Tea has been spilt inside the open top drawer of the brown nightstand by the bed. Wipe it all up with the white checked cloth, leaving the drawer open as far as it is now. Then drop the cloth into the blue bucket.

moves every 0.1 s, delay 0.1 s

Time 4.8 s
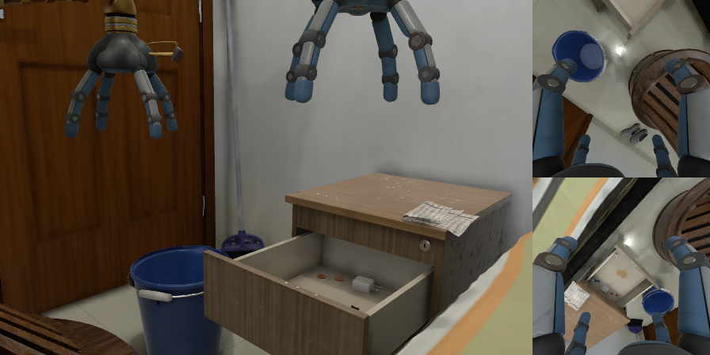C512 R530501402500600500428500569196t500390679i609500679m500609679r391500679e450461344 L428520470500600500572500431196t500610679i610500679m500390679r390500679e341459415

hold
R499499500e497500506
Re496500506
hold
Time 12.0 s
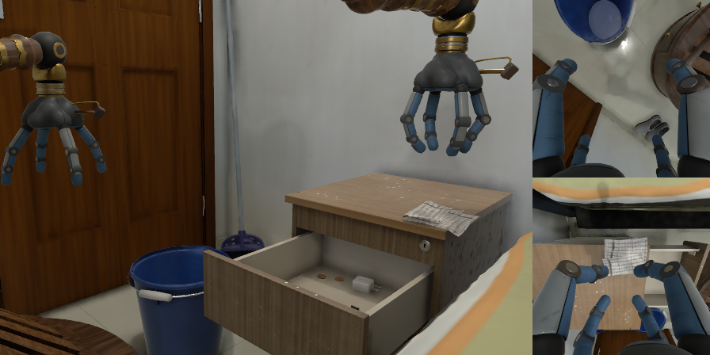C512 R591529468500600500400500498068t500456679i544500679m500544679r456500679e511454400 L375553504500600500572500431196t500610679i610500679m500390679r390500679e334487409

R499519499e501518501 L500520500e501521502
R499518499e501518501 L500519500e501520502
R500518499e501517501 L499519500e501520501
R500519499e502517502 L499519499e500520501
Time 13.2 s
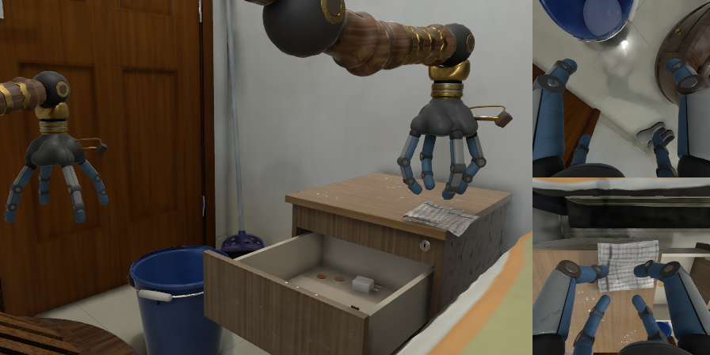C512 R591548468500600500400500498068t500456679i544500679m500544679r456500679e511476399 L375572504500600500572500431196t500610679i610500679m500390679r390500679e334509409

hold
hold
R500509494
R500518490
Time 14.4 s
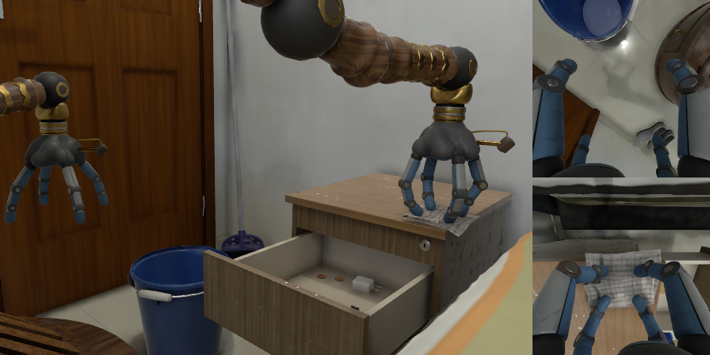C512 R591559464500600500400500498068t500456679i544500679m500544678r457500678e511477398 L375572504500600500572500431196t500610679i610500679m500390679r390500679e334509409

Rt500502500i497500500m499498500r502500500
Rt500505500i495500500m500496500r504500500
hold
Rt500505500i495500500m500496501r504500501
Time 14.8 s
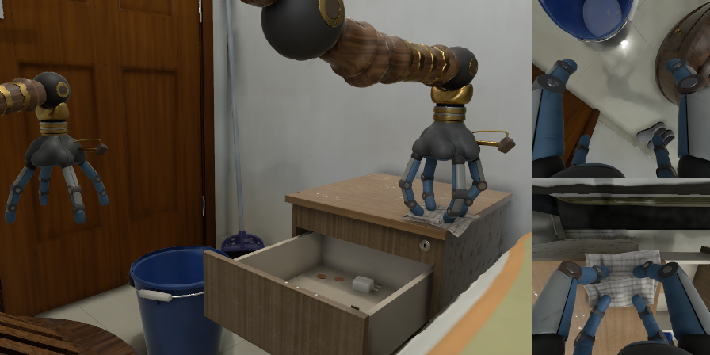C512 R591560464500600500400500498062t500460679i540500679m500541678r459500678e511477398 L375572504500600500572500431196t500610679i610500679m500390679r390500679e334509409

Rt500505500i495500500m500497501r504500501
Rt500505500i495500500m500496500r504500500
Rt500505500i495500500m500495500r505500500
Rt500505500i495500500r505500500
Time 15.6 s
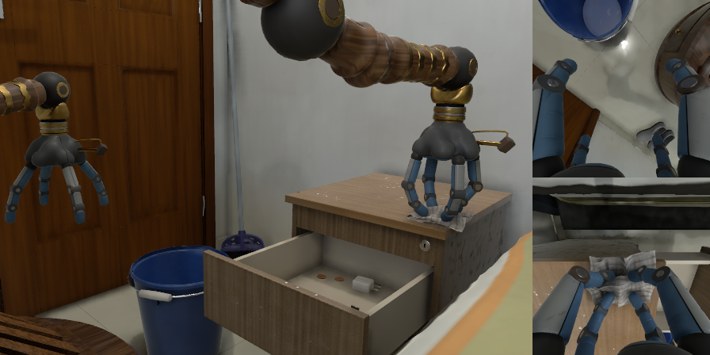C512 R591559464500600500400500498041t500472679i529500679m500533679r469500679e511477398 L375572504500600500572500431196t500610679i610500679m500390679r390500679e334509409

Rt500505500i494500500m500495500r505500500
Rt500505500i494500500m500495500r505500500
Rt500505500i494500500m500496500r505500500
Rt500505499i494500499m500496500r505500500
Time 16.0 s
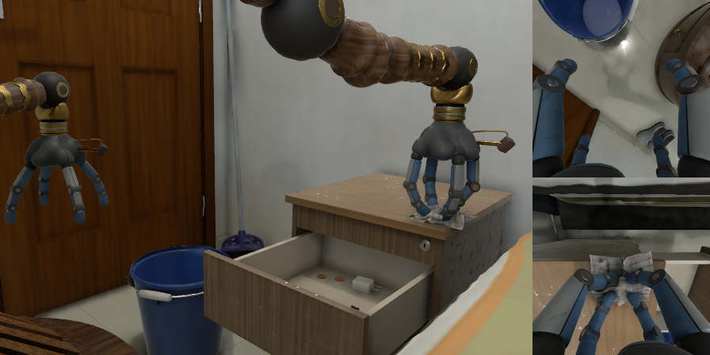C512 R591559464500600500400500498030t500479679i523500679m500528678r474500679e511477398 L375572504500600500572500431196t500610679i610500679m500390679r390500679e334509409

R499503499t500505499i494500499m500496500r505500500
Rt500505500i494500499m500496500r504500500
Ri495500500m499496500r504500500
Rt500504500i495500499m499496500r504500500
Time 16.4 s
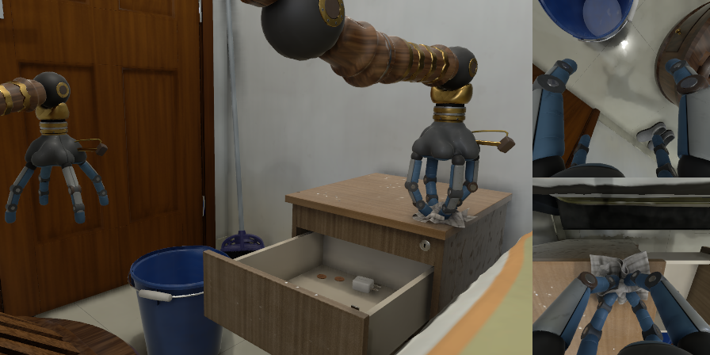C512 R591559464500600500400500498021t500484679i518500679m500524679r479500679e511477398 L375572504500600500572500431196t500610679i610500679m500390679r390500679e334509409

Rt500506499i494500499m500496500r504500500
Rt500506499i494500499m500501500r505500500
Rt500506499i498500499m500501500r505500500
Rt500502499i497500499m500499500r501499500
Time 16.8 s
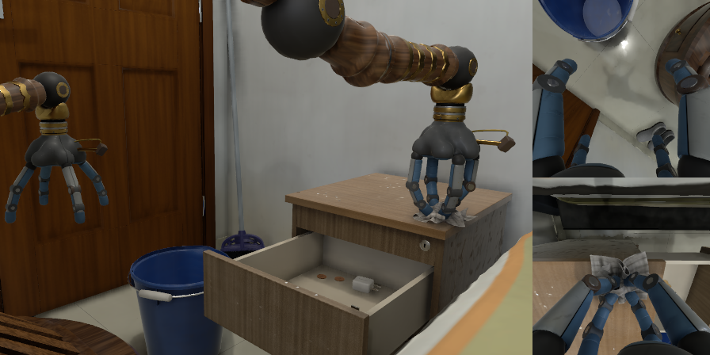C512 R591559464500600500400500498018t500486680i517501680m500524679r482501680e511477398 L375572504500600500572500431196t500610679i610500679m500390679r390500679e334509409

Rt500512493i481499490m500483492r516499491
Rt500522485i467499478m500469482r529499480
Rt500529479i459499468m500462473r538499471
Rt500528480i460499469m499465475
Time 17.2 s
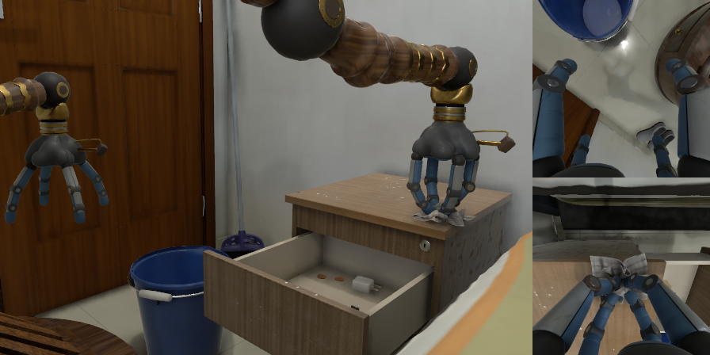C512 R591560464500600500400500498009t500489678i514501679m500518677r485503677e511477398 L375572504500600500572500431196t500610679i610500679m500390679r390500679e334509409

Rt500527481i461499470r536497473
hold
hold
hold
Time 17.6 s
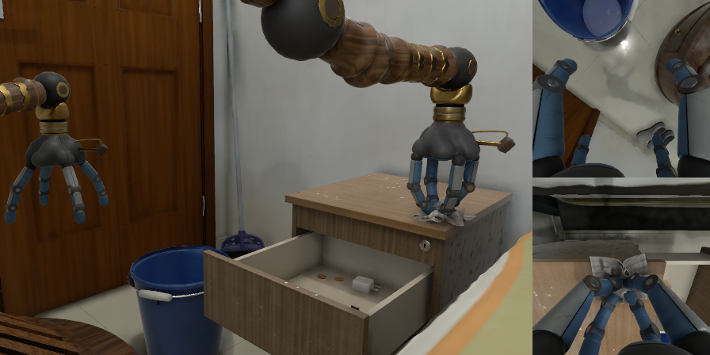C512 R591560464500600500400500498009t500489678i514501679m500517676r485503677e511477398 L375572504500600500572500431196t500610679i610500679m500390679r390500679e334509409

hold
hold
hold
hold
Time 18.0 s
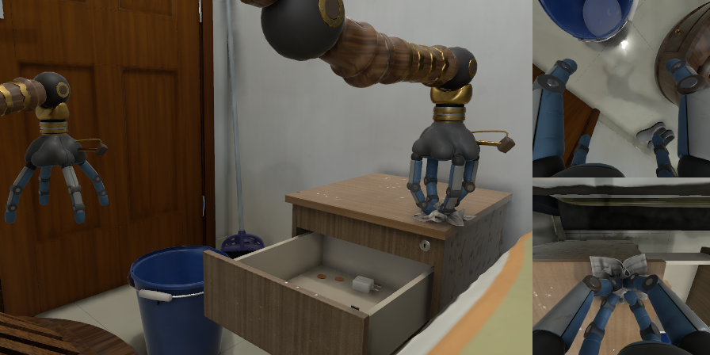C512 R591560464500600500400500498009t500489678i514501679m500517676r485503677e511477398 L375572504500600500572500431196t500610679i610500679m500390679r390500679e334509409

hold
hold
hold
hold
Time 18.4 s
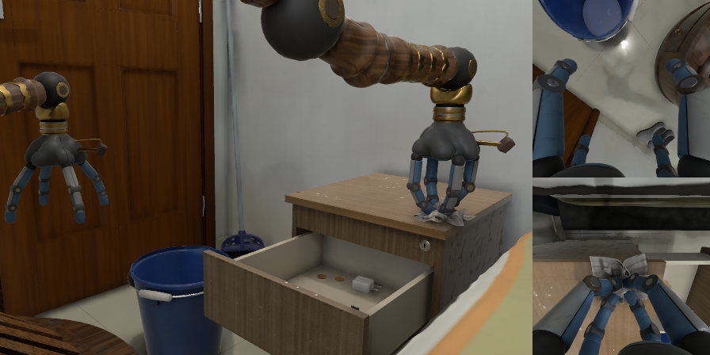C512 R591560464500600500400500498009t500489678i514501679m500517676r485503677e511477398 L375572504500600500572500431196t500610679i610500679m500390679r390500679e334509409

hold
hold
hold
hold
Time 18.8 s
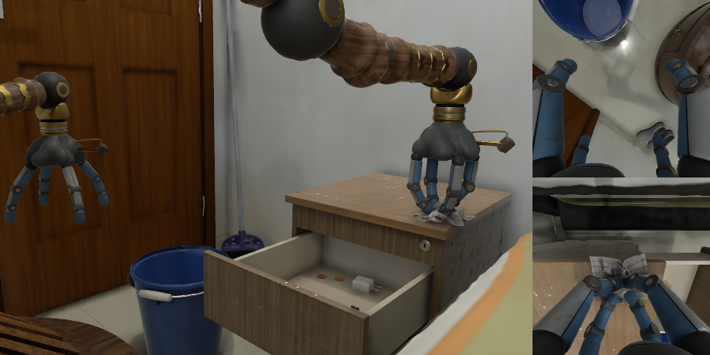C512 R591560464500600500400500498009t500489678i514501679m500517676r485503677e511477398 L375572504500600500572500431196t500610679i610500679m500390679r390500679e334509409

hold
hold
hold
hold
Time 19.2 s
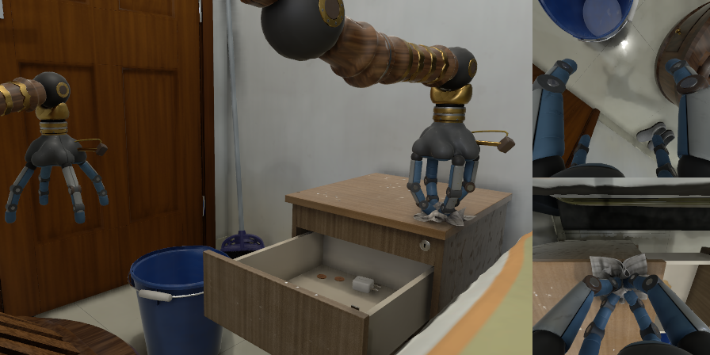C512 R591560464500600500400500498009t500489678i514501679m500517676r485503677e511477398 L375572504500600500572500431196t500610679i610500679m500390679r390500679e334509409

R496493498
R493482497
R489470497
R484462496
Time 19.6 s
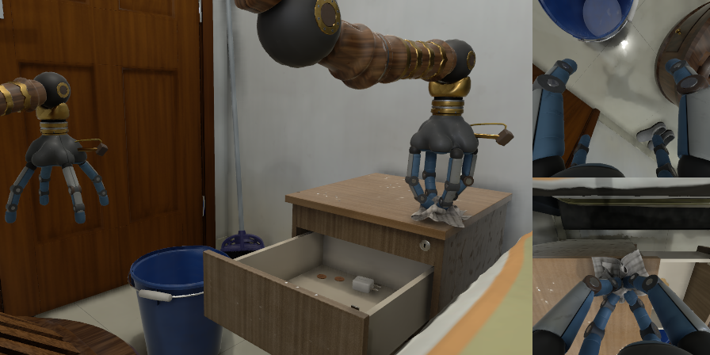C512 R588553463500600500400500498009t500489678i514501679m500517676r485503677e508481395 L375572504500600500572500431196t500610679i610500679m500390679r390500679e334509409

R477464494
R469471493
R460482491
R454492489
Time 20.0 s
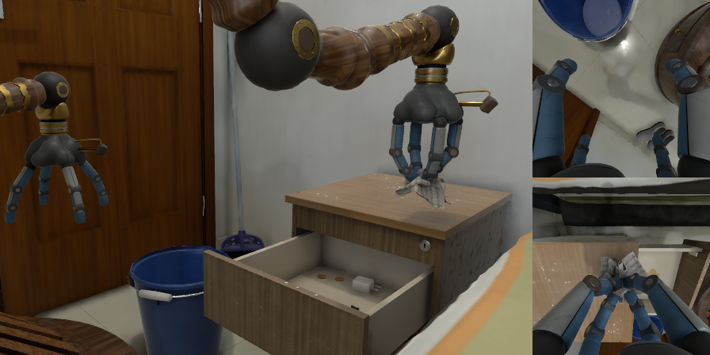C512 R575540460501600501400501498009t500489678i514501679m500517676r485503677e500490390 L375572504500600500572500431196t500610679i610500679m500390679r390500679e334509409

R451498488
R450499488
R450501488
R451503489
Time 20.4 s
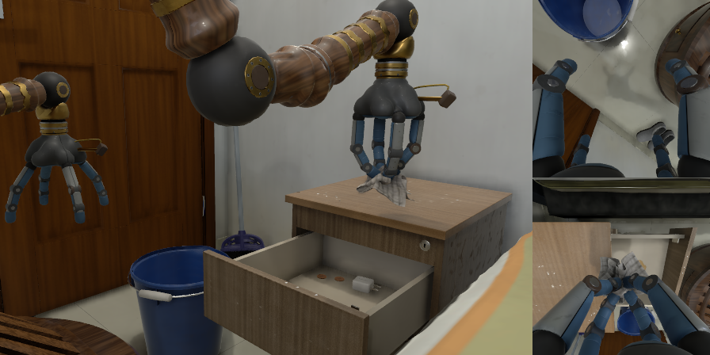C512 R554540455501600501400501498009t500489678i514501679m500517676r485503677e485501382 L375572504500600500572500431196t500610679i610500679m500390679r390500679e334509409

R453510489
R456519489
R464530491
R474538494
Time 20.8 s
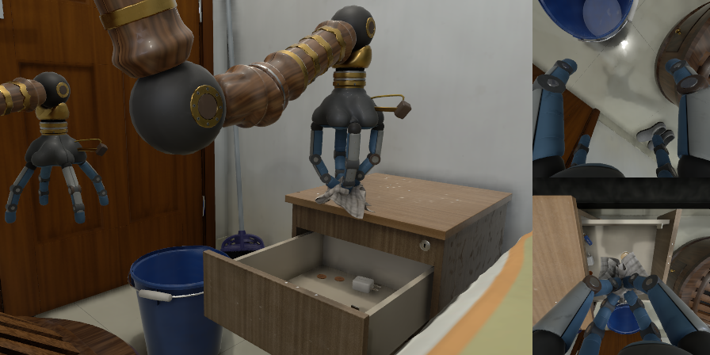C512 R535548451501600500400501498009t500489678i514501679m500517676r485503677e471508374 L375572504500600500572500431196t500610679i610500679m500390679r390500679e334509409

R484544496
R492548498
R497549499
R499548499
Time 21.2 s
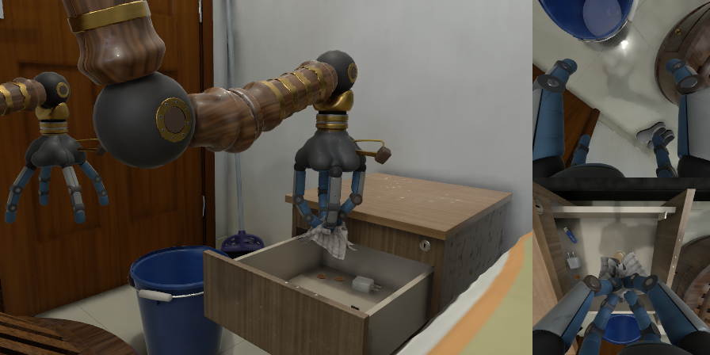C512 R531566450500600499400500498009t500489678i514501679m500517676r485503677e466510371 L375572504500600500572500431196t500610679i610500679m500390679r390500679e334509409

R500545499
R500540499
R500530500
R500519500
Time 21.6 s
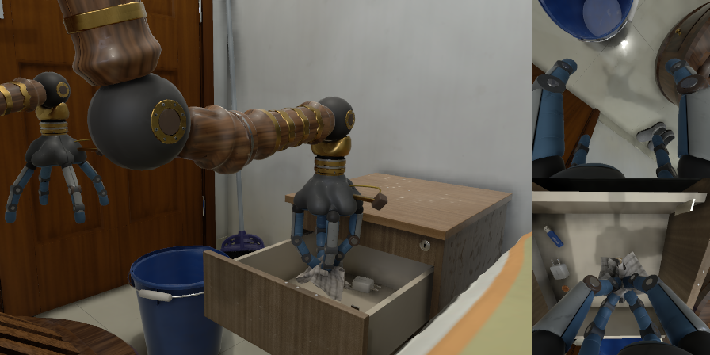C512 R531587450499600499400499498009t500489678i514501679m500517676r485503677e465510370 L375572504500600500572500431196t500610679i610500679m500390679r390500679e334509409

R500508500
R500502499
hold
hold
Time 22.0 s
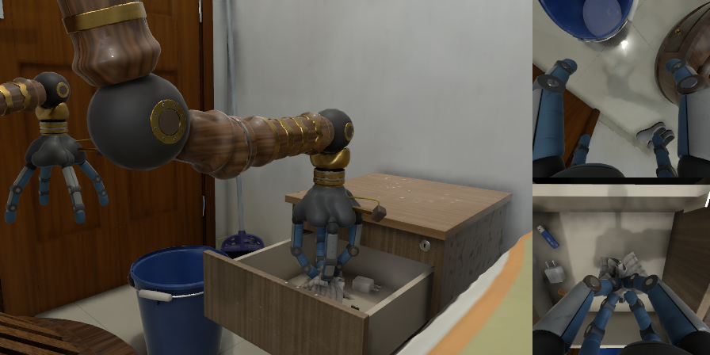C512 R531589450500600500400500498009t500489678i514501679m500517676r485503677e464510370 L375572504500600500572500431196t500610679i610500679m500390679r390500679e334509409

hold
R500499500
hold
R501498501
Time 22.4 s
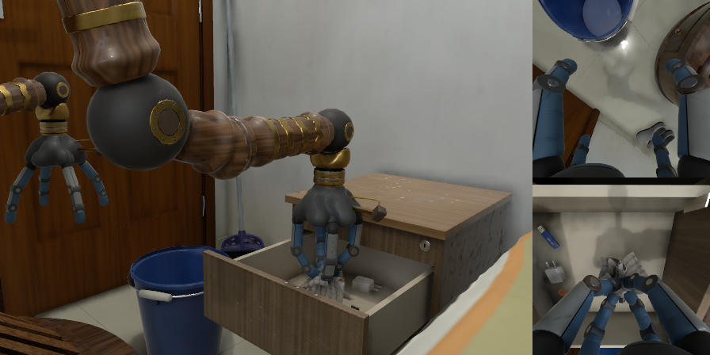C512 R531589450500600500400500498009t500489678i514501679m500517676r485503677e464510370 L375572504500600500572500431196t500610679i610500679m500390679r390500679e334509409

hold
hold
hold
hold
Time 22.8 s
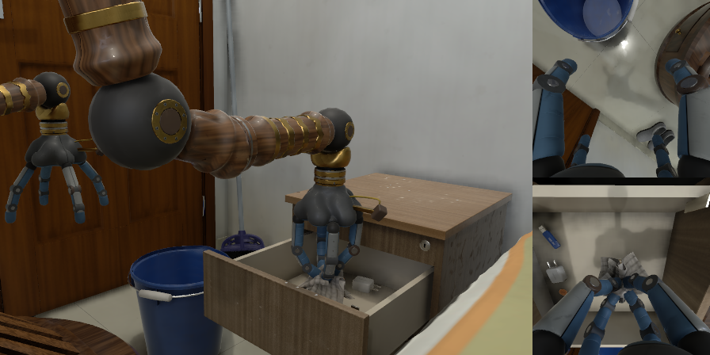C512 R531589450500600500400500498009t500489678i514501679m500517676r485503677e465510370 L375572504500600500572500431196t500610679i610500679m500390679r390500679e334509409

R499514500
R498529501
R496536502
R495536504
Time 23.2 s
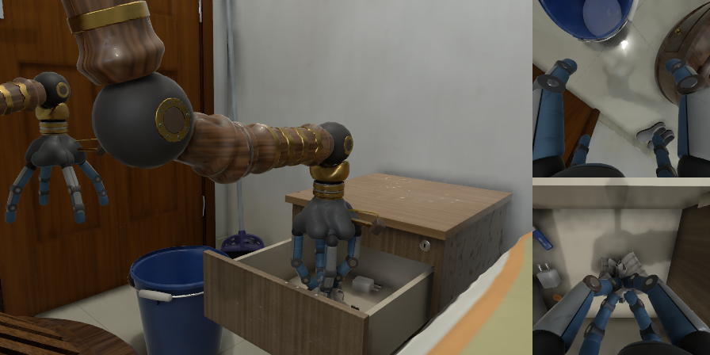C512 R530599451500600499400500498009t500489678i514501679m500517676r485503677e466509372 L375572504500600500572500431196t500610679i610500679m500390679r390500679e334509409

R492532506
R491524507
R494513504
hold
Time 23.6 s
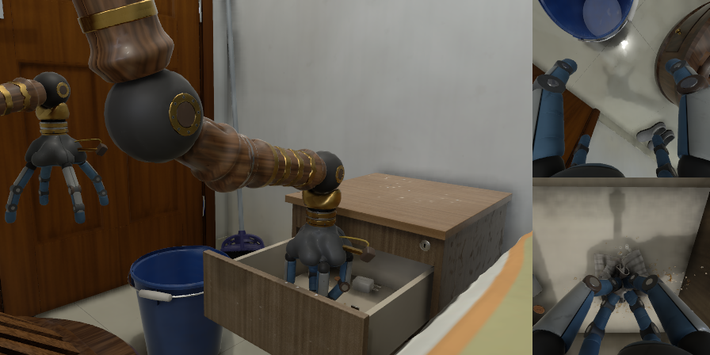C512 R527610453500600499400500498009t500489678i514501679m500517676r485503677e468508374 L375572504500600500572500431196t500610679i610500679m500390679r390500679e334509409

hold
hold
R500500500
hold
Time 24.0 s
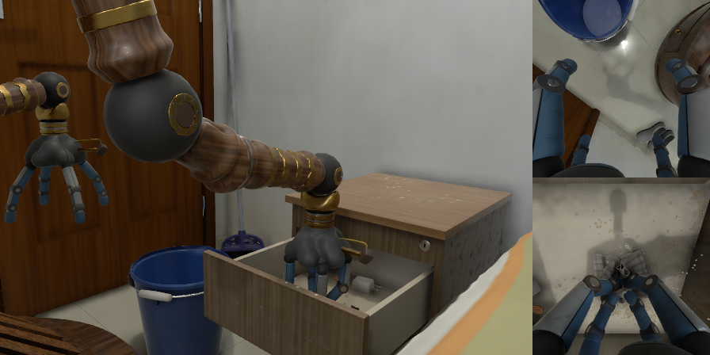C512 R527610453500600500400500498009t500489678i514501679m500517676r485503677e467509374 L375572504500600500572500431196t500610679i610500679m500390679r390500679e334509409

hold
hold
hold
hold
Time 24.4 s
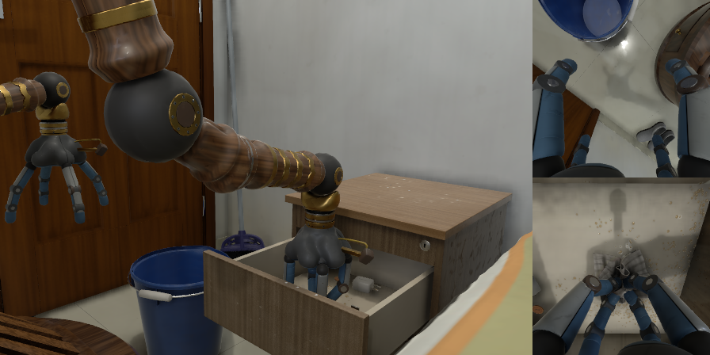C512 R527610453500600500400500498009t500489678i514501679m500517676r485503677e467509374 L375572504500600500572500431196t500610679i610500679m500390679r390500679e334509409

hold
hold
hold
hold
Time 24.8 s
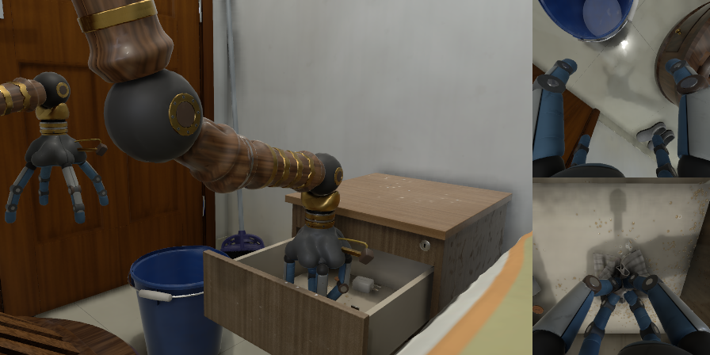C512 R527610453500600500400500498009t500489678i514501679m500517676r485503677e467509374 L375572504500600500572500431196t500610679i610500679m500390679r390500679e334509409

hold
hold
hold
R488500505500500501500
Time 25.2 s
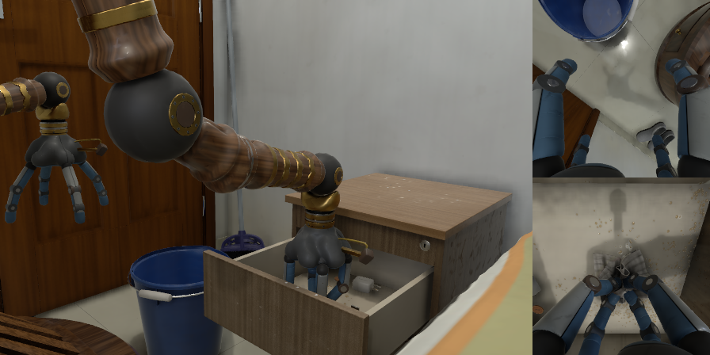C512 R527610453500600500400500498009t500489678i514501679m500517676r485503677e467509374 L375572504500600500572500431196t500610679i610500679m500390679r390500679e334509409

R477500509499500501500
R475501508498500501500
R481501503498500502500
R496501493
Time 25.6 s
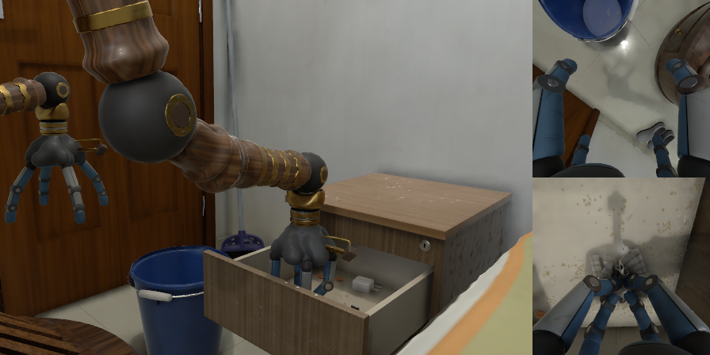C512 R518611456498600497400498498009t500489678i514501679m500517676r485503677e465509375 L375572504500600500572500431196t500610679i610500679m500390679r390500679e334509409

R513501482
R527500473
R533499469
R535499476502500498500
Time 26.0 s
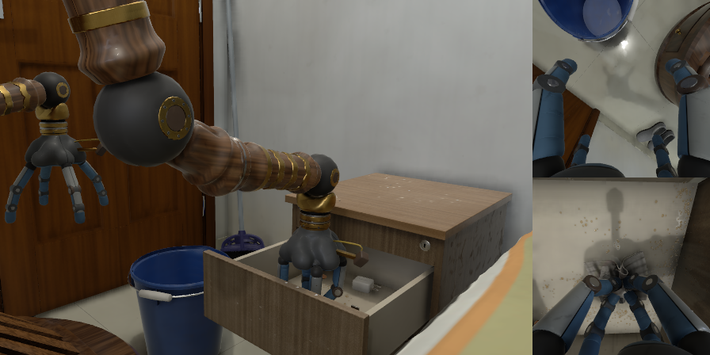C512 R527611446497600498400497498009t500489678i514501679m500517676r485503677e466509371 L375572504500600500572500431196t500610679i610500679m500390679r390500679e334509409

R533499490504500496500
R528499508506500493500
R522499522509500492500
R509499525509500495500
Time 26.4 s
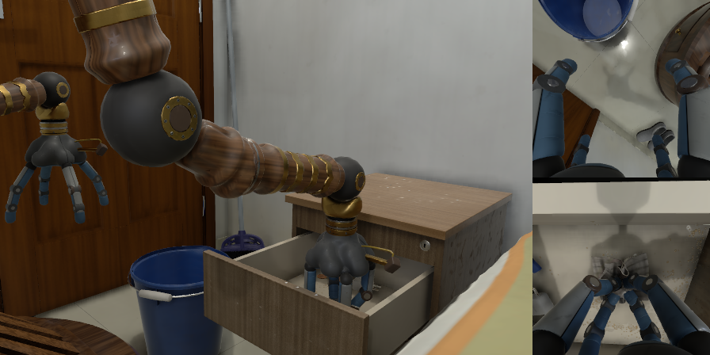C512 R540611449505600507400505498009t500489678i514501679m500517676r485503677e468509371 L375572504500600500572500431196t500610679i610500679m500390679r390500679e334509409

R495500524508500500500
R480500526507500504500
R470501530508500506500
R466501531508499508500
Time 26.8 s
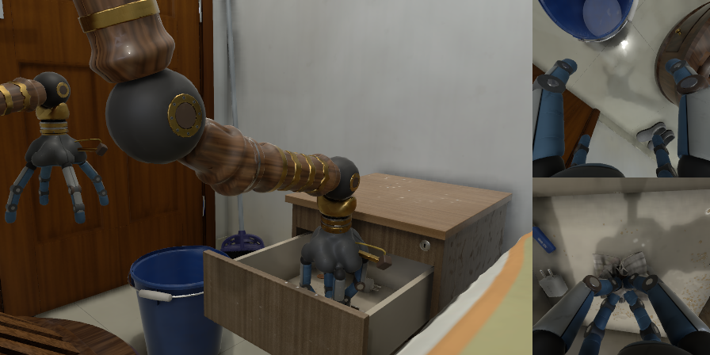C512 R533610461501598518400502498008t500489678i514501679m500517676r485503677e468509373 L375572504500600500572500431196t500610679i610500679m500390679r390500679e334509409

R464500531508499509500
R464501531509499508500
R464500527508499509500
R467500514503499510500
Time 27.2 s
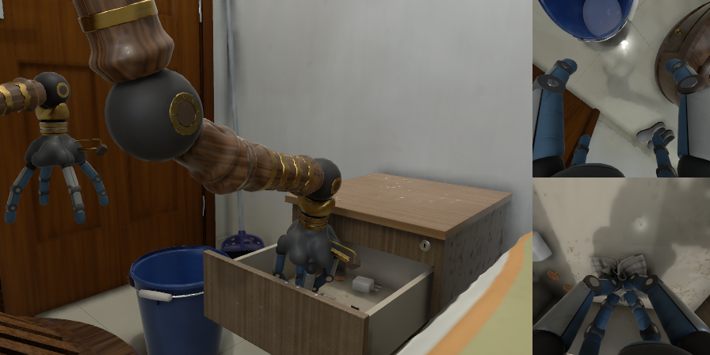C512 R517610475489595528401490496008t500489678i514501679m500517676r485503677e467508375 L375572504500600500572500431196t500610679i610500679m500390679r390500679e334509409

R471500500498498510500
R473500486494498510500
R473500476490497511500
R473500471488497512500
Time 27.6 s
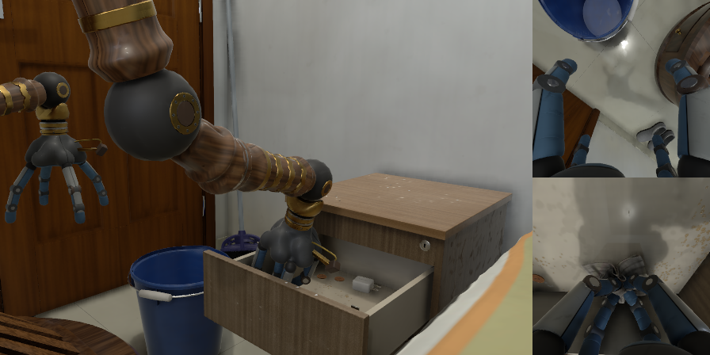C512 R506610472476595522403477495008t500489678i514501679m500517676r485503677e467508376 L375572504500600500572500431196t500610679i610500679m500390679r390500679e334509409

R475500471488497512500
R484500474490498510500
R494500476492498507500
R508500474492498501500
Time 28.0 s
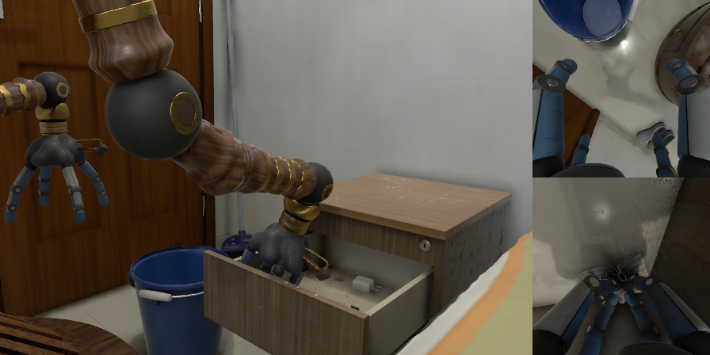C512 R497610458461592505408461497008t500489678i514501678m500517676r485503677e467508376 L375572504500600500572500431196t500610679i610500679m500390679r390500679e334509409

R520500471492498495500
R528500468492498493500
R533500467492498492500
R534501468492498492500
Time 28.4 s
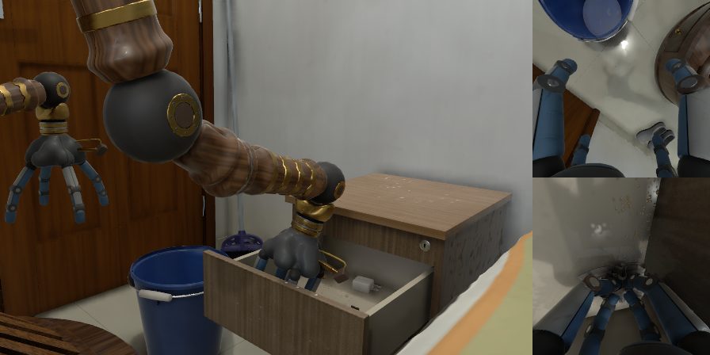C512 R509610444470595494405469499008t500489678i514501678m500517676r485503677e468509373 L375572504500600500572500431196t500610679i610500679m500390679r390500679e334509409

R534501468492499491500
R534500468492499491500
R532499469492498492500
R526499477493498493500
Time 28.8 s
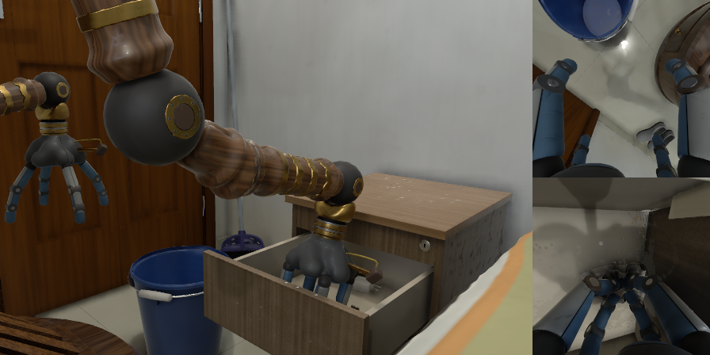C512 R524610430481597483402481499008t500489678i514501678m501517676r486503677e469509371 L375572504500600500572500431196t500610679i610500679m500390679r390500679e334509409

R520500486495499493500
R519499493496499490500m499467476
R520499498497498487500r535497474
R520500503498498487500
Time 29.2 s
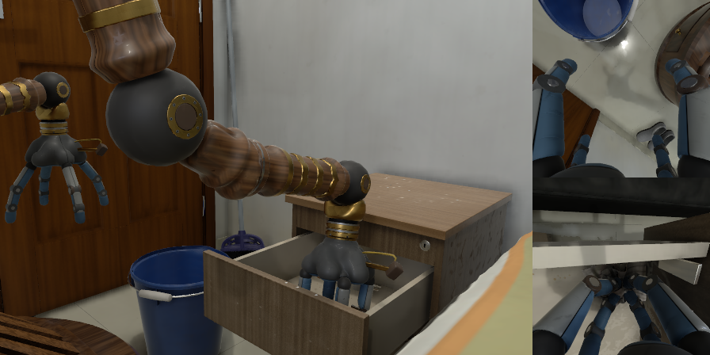C512 R532610426492597477400492499008t500489678i514501679m501517676r486503677e469509371 L375572504500600500572500431196t500610679i610500679m500390679r390500679e334509409

R519500507500499488500
R516500510503499490500
R514500512506499491500
R518500518509498491500
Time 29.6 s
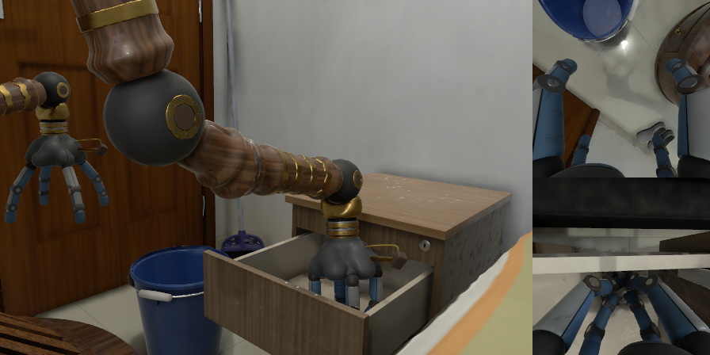C512 R541610430510598480400509497008t500489678i514501679m501517676r486503677e468509370 L375572504500600500572500431196t500610679i610500679m500390679r390500679e334509409

R523499524511498489500
R526499527512498488500
R526500527512498488500
R525500527512498488500
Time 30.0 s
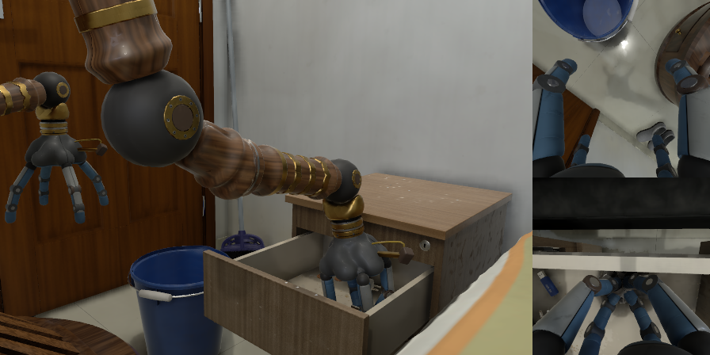C512 R553610442526597497403526497008t500489678i514501679m501517676r486503677e469509371 L375572504500600500572500431196t500610679i610500679m500390679r390500679e334509409

R522500526512499489500
R514500521511499491500
R505501518509498494500
R494502522509498499500
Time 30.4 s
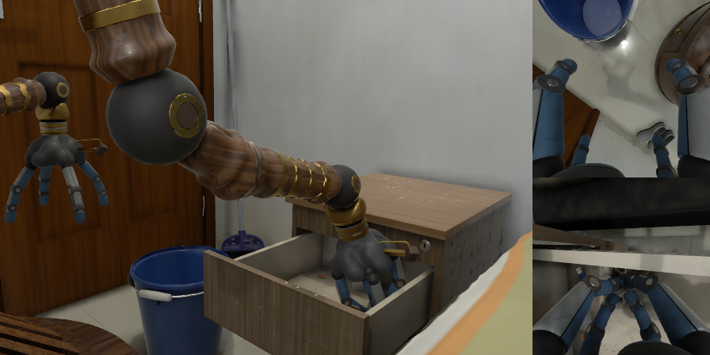C512 R560610452538592511407538500008t500489678i514501679m501517676r486503677e469509371 L375572504500600500572500431196t500610679i610500679m500390679r390500679e334509409

R485502529510498504500
R477502533511498506500
R471502535512497507500
R467502534511497509500
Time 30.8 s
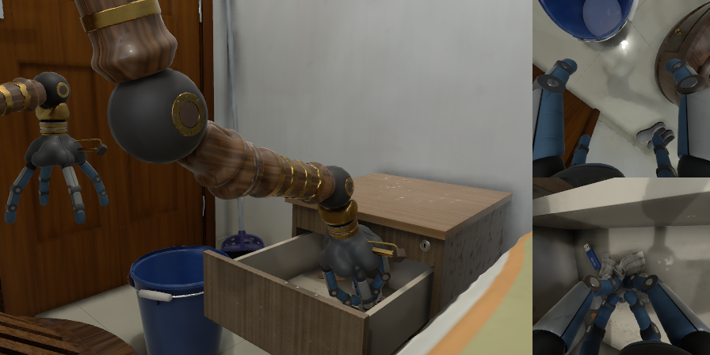C512 R552610467531591527405531502008t500489678i514501679m501517676r486503677e469509373 L375572504500600500572500431196t500610679i610500679m500390679r390500679e334509409

R466502531510497510500
R465502531511496510500
R464502531511497511500
R464502529510497511500
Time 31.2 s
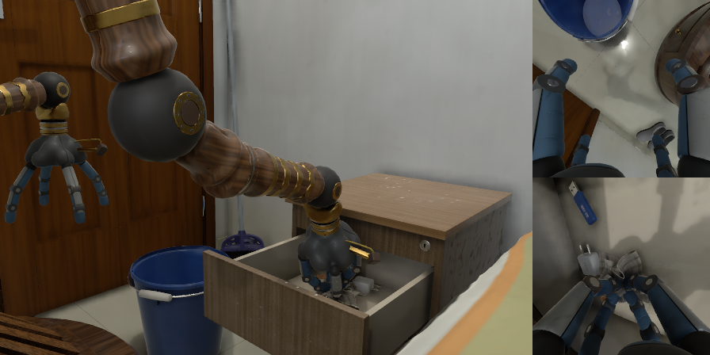C512 R537610482516590541401517502008t500489678i514501679m501517676r486503677e469508375 L375572504500600500572500431196t500610679i610500679m500390679r390500679e334509409

R465501525509496511500
R468501512504497511500
R470501499497497511500
R471501487492497512500
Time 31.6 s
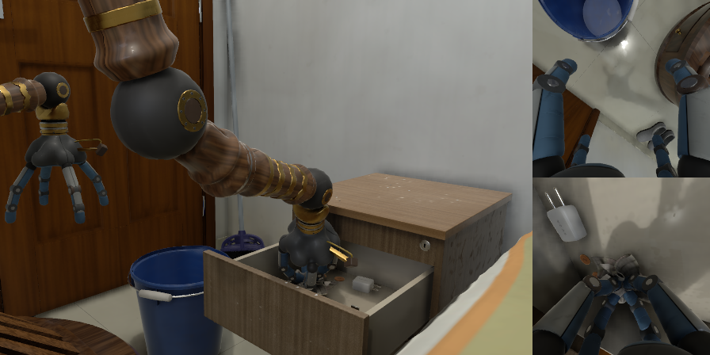C512 R523610488501589546400502498008t500489678i514501679m501517676r486503677e469508376 L375572504500600500572500431196t500610679i610500679m500390679r390500679e334509409

R474501479490497512500
R480501479491497510500
R486500484493498507500
R492500491495499504500
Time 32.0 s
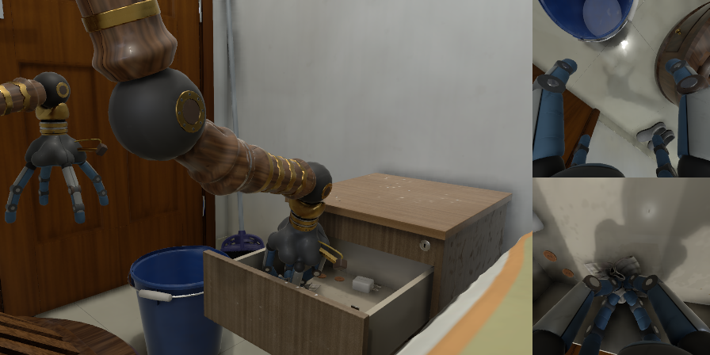C512 R514610480488593534401488496008t500489678i514501679m501517676r486503677e468508375 L375572504500600500572500431196t500610679i610500679m500390679r390500679e334509409

hold
hold
hold
R496500492496499501500
